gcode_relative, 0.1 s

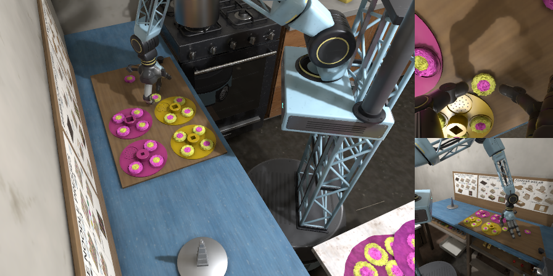R 694 -109 28, 0 -2 -100, -6 -100 2, 56, tips 0 -41 164, 30 125 157, 0 38 166, -30 123 158. Base. Camera 294 915 947, 11 -66 -75, -99 -15 -1

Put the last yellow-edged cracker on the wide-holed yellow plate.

G91 G1 X-0.3 Y-0.1 Z-2.6
